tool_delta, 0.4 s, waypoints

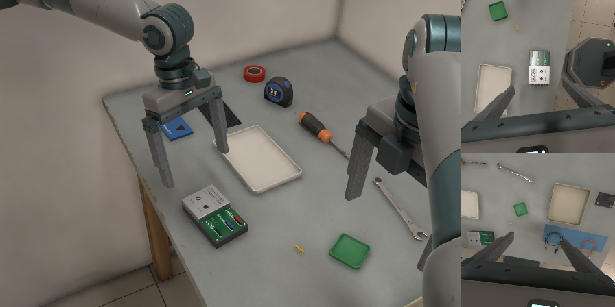R 215 490 410, 0 100 0, 50 0 -87, 128. L -63 606 654, 15 97 -18, -71 -2 -71, 128. Camera 713, 0 66 75, 100 0 0

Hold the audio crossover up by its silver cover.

R500500500500500500500 L519506546498503518500
